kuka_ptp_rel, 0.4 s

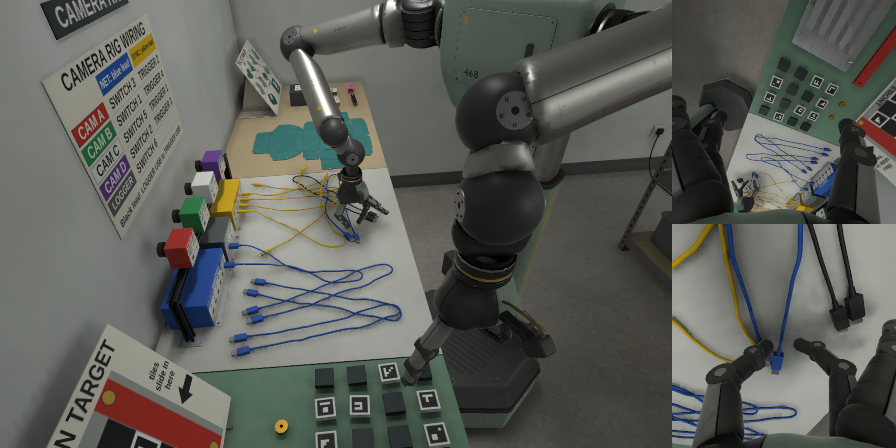R joints 73 63 -122 126 -52 -33 -21, 283 -292 36, 0 0 -100, -96 28 0, 22, tips 0 -21 145, 23 103 129, 0 19 146, -23 103 129. L joints 117 27 -130 72 -71 31 -67, 644 279 336, 1 0 -100, 94 -33 1, 126, tips 0 76 145, 23 -102 129, 0 -74 147, -23 -102 129. Torso joints 813. Base. Camera 949 408 791, -51 -60 -62, -73 68 -5

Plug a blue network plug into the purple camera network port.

R: PTP_REL {A1 -1.25, A2 -3.32, A3 0.62, A4 -2.10, A5 0.35, A6 -0.05, A7 1.67}
R: GRIP(21.8)
L: PTP_REL {A1 0.10, A2 0.08, A3 0.07, A4 0.25, A5 -0.03, A6 -0.11, A7 0.14}
